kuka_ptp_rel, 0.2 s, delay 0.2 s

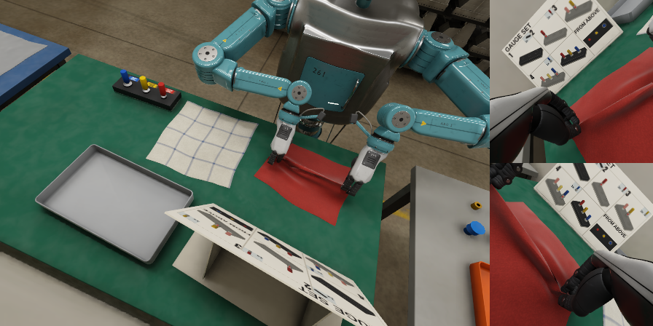R joints 85 28 -88 123 38 -98 94, 469 -69 15, 1 0 -100, 100 -6 1, 4, tips 15 30 124, 21 44 123, 4 52 124. L joints 100 46 -93 126 50 -80 81, 499 145 63, 0 0 -100, -100 7 0, 0, tips 16 -43 123, 21 -57 124, 4 -55 124. Torso joints 231. Base. Camera 952 -60 686, -53 -12 -84, -36 93 9

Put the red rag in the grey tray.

R: PTP_REL {A1 1.84, A2 -0.02, A3 1.53, A4 0.69, A5 2.60, A6 -1.29, A7 -0.34}
R: GRIP(0.0)
L: PTP_REL {A1 0.08, A2 0.00, A3 0.05, A4 0.00, A5 0.10, A6 -0.04, A7 -0.03}
L: GRIP(0.4)
